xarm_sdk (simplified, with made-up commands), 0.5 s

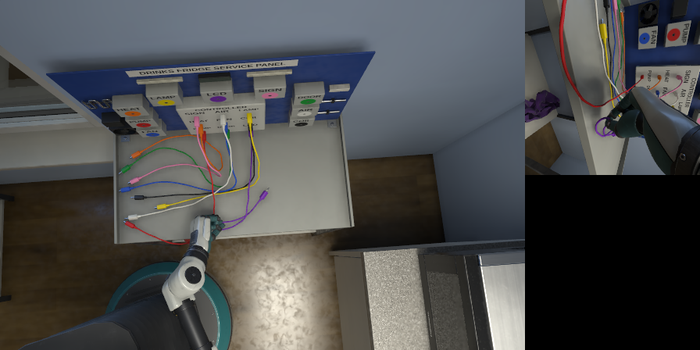R 296 -403 36, 10 -67 -73, 99 14 0, 0, tips 16 42 124, 17 51 125, 6 45 63, -10 43 56, -22 42 51. Base. Camera 185 -498 1270, 17 -5 -98, -30 -95 0
arm.set_servo_cartesian([295.6, -403.2, 36.0, 179.6, 43.0, 97.6])
arm.set_gripper_position(0)
arm.move_thumb(15.7, 41.5, 124.2)
arm.move_index(17.3, 50.8, 125.5)
arm.move_middle(6.4, 45.2, 62.5)
arm.move_ring(-10.0, 43.3, 55.7)
arm.move_little(-21.9, 41.7, 50.8)
base.move(0.0, 0.0, 0.0)

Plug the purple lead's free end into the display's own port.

arm.set_servo_cartesian([301.1, -371.4, 37.3, 176.2, 35.1, 95.4])
arm.move_thumb(17.3, 61.8, 115.3)
arm.move_index(20.4, 29.6, 115.8)
arm.move_middle(6.7, 45.0, 63.2)
arm.move_ring(-10.1, 43.6, 55.6)
arm.move_little(-21.5, 41.7, 50.8)
base.move(0.0, -0.1, 0.0)
